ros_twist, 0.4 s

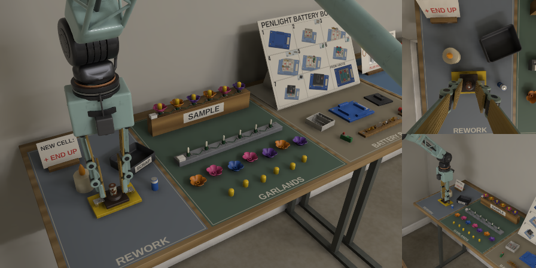R 979 44 57, 0 0 -100, -17 -99 0, 38. Camera 330 206 613, 71 -44 -55, -52 -85 1

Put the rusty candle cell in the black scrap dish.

twist: {linear: {x: 0.000, y: -0.001, z: 0.001}, angular: {x: 0.00, y: 0.00, z: 0.00}}
gripper: {position: 0.007}
